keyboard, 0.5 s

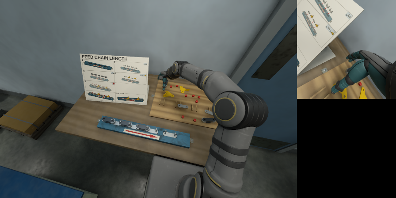R 82 513 553, -17 98 -4, -19 0 98, 81, tips 12 -10 103, 20 89 104, 5 89 106. Base. Head 13 50. Camera 1504, 0 77 64, 100 0 0

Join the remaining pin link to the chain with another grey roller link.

> d37 f57 w85 e22 j4 x1
